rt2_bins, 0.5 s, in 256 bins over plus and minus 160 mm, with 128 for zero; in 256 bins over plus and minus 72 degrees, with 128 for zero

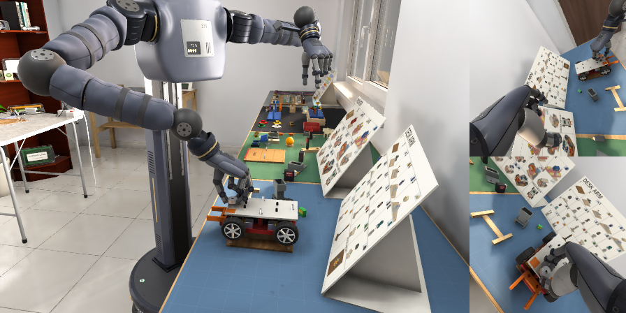R 477 -192 855, 0 -1 -100, 58 81 -1, 16, tips 15 32 123, 24 63 125, 6 63 125, -10 43 56, -22 42 51. L 430 200 1102, 0 0 -100, -87 50 0, 46, tips 15 -5 124, 15 -88 125, 6 -44 74, -10 -40 66, -22 -39 60. Base. Camera 996 -686 1216, -68 66 -33, 70 72 0

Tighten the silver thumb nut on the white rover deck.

0 128 129 128 128 128 47 251 129 129 128 128 128 128 127 127 128 128 128 128 128 128 128 128 128 128 128 128 128 133 128 128 128 128 128 128 128 128 128 128 128 128 128 128 128 128 128 128
